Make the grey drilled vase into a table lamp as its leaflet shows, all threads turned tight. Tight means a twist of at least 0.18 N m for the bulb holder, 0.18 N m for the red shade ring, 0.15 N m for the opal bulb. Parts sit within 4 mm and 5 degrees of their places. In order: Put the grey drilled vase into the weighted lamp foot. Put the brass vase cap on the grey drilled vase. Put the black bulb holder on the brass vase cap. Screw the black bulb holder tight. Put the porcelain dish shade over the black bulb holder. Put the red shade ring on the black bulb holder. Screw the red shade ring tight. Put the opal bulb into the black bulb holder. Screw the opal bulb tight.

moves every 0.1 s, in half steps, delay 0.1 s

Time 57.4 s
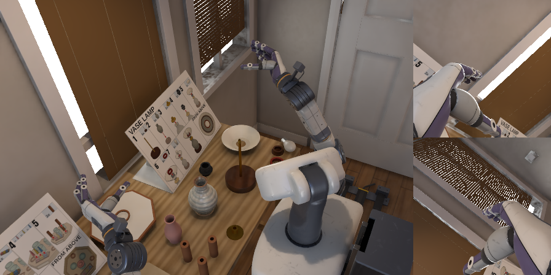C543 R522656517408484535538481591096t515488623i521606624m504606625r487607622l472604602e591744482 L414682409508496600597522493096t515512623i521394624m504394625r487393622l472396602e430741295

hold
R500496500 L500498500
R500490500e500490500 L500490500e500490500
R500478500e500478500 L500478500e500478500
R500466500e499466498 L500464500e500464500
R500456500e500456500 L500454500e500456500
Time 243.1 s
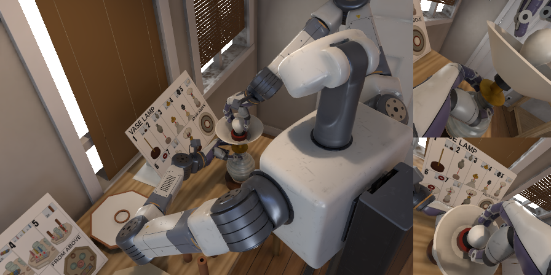C543 R509694476501600500421501562052t515513624i523580625m507580625r490541564l479539558e595610495 L508728476595531497496500400035t515480624i524431626m506428626r490457556l478458551e439701376

R498500499499406502500r500499501l500500501e565500493
R498500499499418502500r500499501
R499498502500428500500
R498498504499434502500e523526508
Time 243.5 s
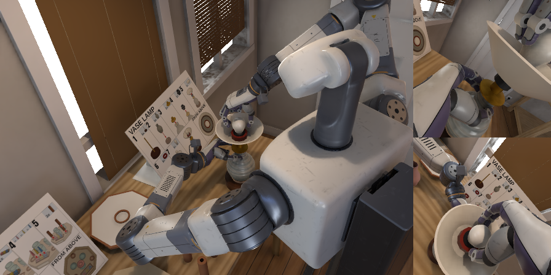C543 R509694476501600501400501505052t515513624i523580625m507580625r490540566l479539559e604610494 L508728476595531497496500400035t515480624i524431626m506428626r490457556l478458551e439701376

R498498504499436502500e526562525
R497500501499436502500e525594536
R500500500500428500500e515610538
R501500498500418500500e497610534
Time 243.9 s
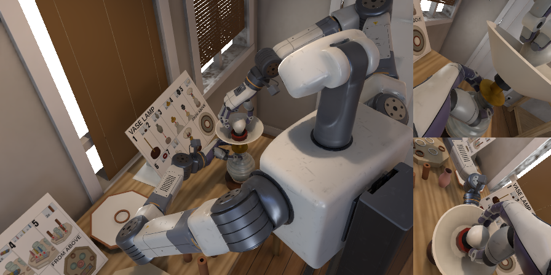C543 R508694476500600501407500462052t515513624i523580625m507580625r490540566l479539559e608624499 L508728476595531497496500400035t515480624i524431626m506428626r490457556l478458551e439701376

R502500501500408500500
R502502501500394500500
R500502500500382500500e417540516
R499500497500374500500
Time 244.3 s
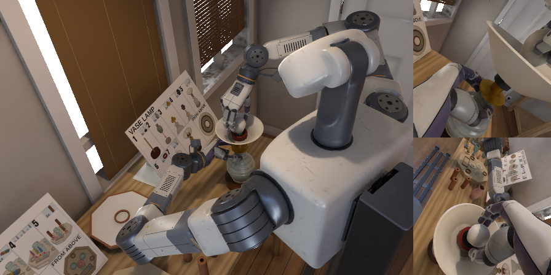C543 R509694476500600500444500417052t515513624i523580625m507580625r490540566l479539559e600638504 L508728476595531497496500400035t515480624i524431626m506428626r490457556l478458551e439701376

R498500499500372500500e386514504
R500500500501372498500
R500500500503374499500e386500488
R500500500503372499500
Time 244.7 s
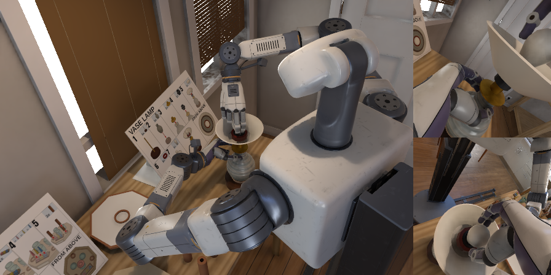C543 R509694476499600500523500403052t515513624i523580625m507580625r490540566l479539559e580640504 L508728476595531497496500400035t515480624i524431626m506428626r490457556l478458551e439701376

R500502500503372499500e398488476
R499502502504372497500e407452467
R499500502505380498500e422414459
R501498503505418498500e449426467
